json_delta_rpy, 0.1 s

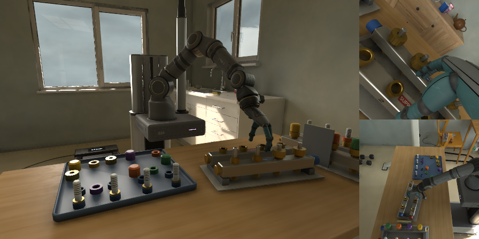R 557 161 90, -5 1 -100, 99 -12 -5, 71, tips 12 -5 105, 19 76 106, 5 82 105. Base. Camera 1050 -329 307, -90 39 -21, 40 92 0

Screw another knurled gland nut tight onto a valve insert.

{"arm": {"position": {"x": 12.3, "y": -3.2, "z": 0.5}, "grip": 0.92}}
